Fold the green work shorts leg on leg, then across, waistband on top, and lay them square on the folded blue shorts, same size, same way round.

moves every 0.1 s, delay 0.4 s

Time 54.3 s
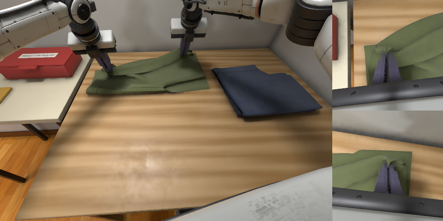C550 R521586409498589545600500505004e565518317 L442586379495591541599500514006e416528282 E484550

hold
R500497497498500500500 L500498498498501500500
R500494493496500500500 L501495495496501500500
R501489488496500499500 L501492491496500500500
R501485484496500499500 L501490488497500500500
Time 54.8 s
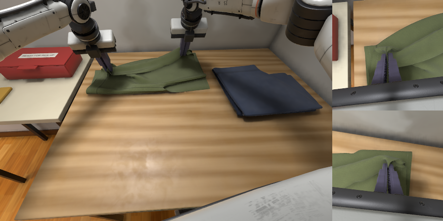C550 R521586409498589545600500505004e565518317 L442586379495591541599500514006e417528282 E484550

R502482479495500500500 L500488486497500499500
R502480476495500500500 L501486484496501499500
R502478474495500499500 L501485483496501500500e493488495
R501477473495501499500 L501486482496500500500e493487495
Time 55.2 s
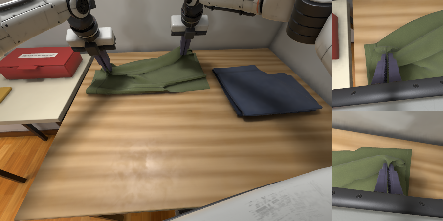C550 R521583406498591541600500505004e565516316 L442584377495593537599500513006e418527282 E484550

R501478474495501500500 L500487483496500499500
R502479475494500500500 L501488484496501499500
R502479476494500500500 L501488485496501500500
R502478475494500499500e503485492 L501489486496500500500
